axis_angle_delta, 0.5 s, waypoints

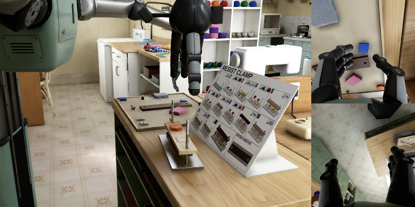R 456 -370 343, 0 0 -100, 0 100 0, 126, tips 0 -75 145, 23 74 147, 0 74 147, -23 74 147. L 561 610 84, -2 -1 -100, 100 -3 -2, 48, tips 0 34 145, 23 -32 146, 0 -32 147, -23 -33 146. Base. Camera 379 -945 461, 2 96 -28, 100 -2 0

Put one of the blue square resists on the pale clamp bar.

right position: -0.1 0.0 0.0; rotation: 0.61 0.79 -0.01 0.1; thumb: 0.0 0.0 0.0; index: 0.0 0.0 0.0; middle: 0.0 0.0 0.0; ring: 0.0 0.0 0.0
left position: 0.2 0.6 -2.4; rotation: 0.70 -0.71 0.00 0.5; gripper: 4.9; thumb: 0.0 0.0 0.0; index: 0.0 0.0 0.0; middle: 0.0 0.0 0.0; ring: 0.0 0.0 0.1
base: 0.0 0.0 0.0
